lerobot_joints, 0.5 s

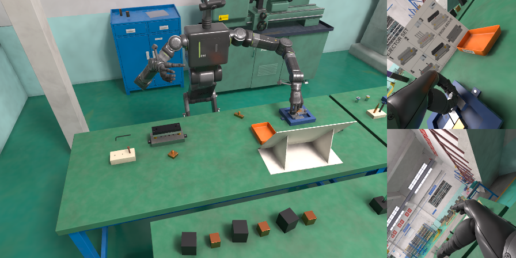R joints 28 48 2 119 -131 36 -78, 522 -279 477, 56 82 13, 81 -57 11, 96, tips 15 -12 123, 21 106 124, 4 106 125, -13 107 122, -28 104 102. L joints 50 73 -64 87 82 -37 -12, 499 451 66, 7 7 -100, -93 36 -4, 3, tips 15 -36 124, 24 -52 125, 6 -57 126, -10 -40 59, -22 -38 54. Torso joints 369. Base. Camera 1680 -432 1081, -75 14 -65, 21 98 -2
{"right_j1.pos": 27.7, "right_j2.pos": 48.5, "right_j3.pos": 1.9, "right_j4.pos": 118.7, "right_j5.pos": -130.9, "right_j6.pos": 36.1, "right_j7.pos": -77.9, "right_grip.pos": 100, "right_thumb_x.pos": 14.9, "right_thumb_y.pos": -12.0, "right_thumb_z.pos": 123.1, "right_index_x.pos": 21.1, "right_index_y.pos": 105.7, "right_index_z.pos": 124.2, "right_middle_x.pos": 3.9, "right_middle_y.pos": 106.3, "right_middle_z.pos": 125.3, "right_ring_x.pos": -12.6, "right_ring_y.pos": 106.7, "right_ring_z.pos": 121.6, "right_little_x.pos": -28.1, "right_little_y.pos": 104.4, "right_little_z.pos": 102.2, "left_j1.pos": 49.9, "left_j2.pos": 73.1, "left_j3.pos": -64.2, "left_j4.pos": 86.7, "left_j5.pos": 82.1, "left_j6.pos": -36.9, "left_j7.pos": -12.0, "left_grip.pos": 3, "left_thumb_x.pos": 14.8, "left_thumb_y.pos": -36.5, "left_thumb_z.pos": 123.7, "left_index_x.pos": 24.2, "left_index_y.pos": -51.8, "left_index_z.pos": 125.1, "left_middle_x.pos": 5.5, "left_middle_y.pos": -57.5, "left_middle_z.pos": 125.8, "left_ring_x.pos": -9.5, "left_ring_y.pos": -40.2, "left_ring_z.pos": 58.6, "left_little_x.pos": -21.5, "left_little_y.pos": -38.0, "left_little_z.pos": 54.0, "t1.pos": 368.6, "forward.pos": 0.0, "left.pos": 0.0, "turn_left.pos": 0.0}

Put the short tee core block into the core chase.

{"right_j1.pos": 27.7, "right_j2.pos": 48.5, "right_j3.pos": 2.0, "right_j4.pos": 118.7, "right_j5.pos": -130.9, "right_j6.pos": 36.1, "right_j7.pos": -77.9, "right_grip.pos": 100, "right_thumb_x.pos": 14.9, "right_thumb_y.pos": -12.0, "right_thumb_z.pos": 123.1, "right_index_x.pos": 21.1, "right_index_y.pos": 105.6, "right_index_z.pos": 124.3, "right_middle_x.pos": 3.9, "right_middle_y.pos": 106.3, "right_middle_z.pos": 125.3, "right_ring_x.pos": -12.6, "right_ring_y.pos": 106.7, "right_ring_z.pos": 121.6, "right_little_x.pos": -28.1, "right_little_y.pos": 104.3, "right_little_z.pos": 102.2, "left_j1.pos": 50.0, "left_j2.pos": 72.7, "left_j3.pos": -64.1, "left_j4.pos": 86.1, "left_j5.pos": 82.4, "left_j6.pos": -37.1, "left_j7.pos": -12.5, "left_grip.pos": 0, "left_thumb_x.pos": 16.6, "left_thumb_y.pos": -50.3, "left_thumb_z.pos": 119.0, "left_index_x.pos": 22.2, "left_index_y.pos": -45.9, "left_index_z.pos": 122.8, "left_middle_x.pos": 5.5, "left_middle_y.pos": -50.2, "left_middle_z.pos": 122.1, "left_ring_x.pos": -9.7, "left_ring_y.pos": -40.3, "left_ring_z.pos": 59.0, "left_little_x.pos": -21.3, "left_little_y.pos": -38.0, "left_little_z.pos": 54.1, "t1.pos": 368.7, "forward.pos": 0.1, "left.pos": -0.2, "turn_left.pos": 0.0}
